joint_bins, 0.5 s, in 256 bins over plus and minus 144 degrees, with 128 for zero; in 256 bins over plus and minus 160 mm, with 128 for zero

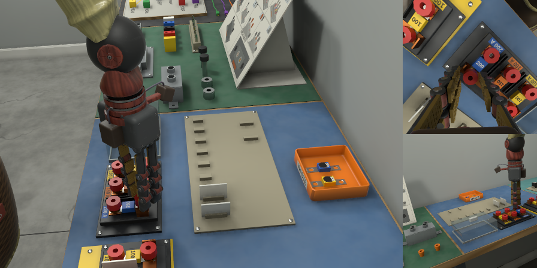R joints -5 9 43 103 0 24 127, 483 39 61, 0 0 -100, -85 53 -1, 31. Torso joints 302. Camera 696 -511 583, -15 81 -57, 99 15 -4

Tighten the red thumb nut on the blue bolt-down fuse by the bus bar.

128 128 128 128 128 128 71 61 128
